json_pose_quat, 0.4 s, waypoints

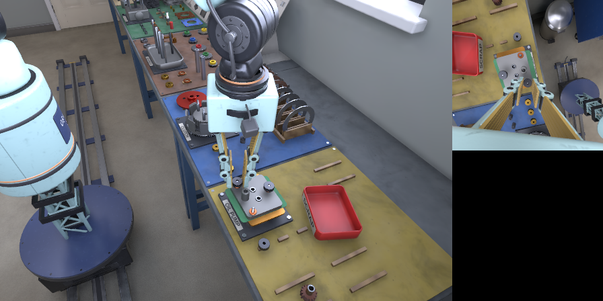R 541 -556 88, 0 0 -100, -93 38 0, 24. Camera 344 -944 584, 29 66 -69, 92 -40 0
{"arm": {"position": [0.541, -0.556, 0.088], "rotation": [0.002, -0.559, 0.829, 0.002], "gripper": 0.024}}

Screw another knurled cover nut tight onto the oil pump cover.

{"arm": {"position": [0.539, -0.557, 0.088], "rotation": [0.002, -0.289, 0.957, 0.000], "gripper": 0.018}}
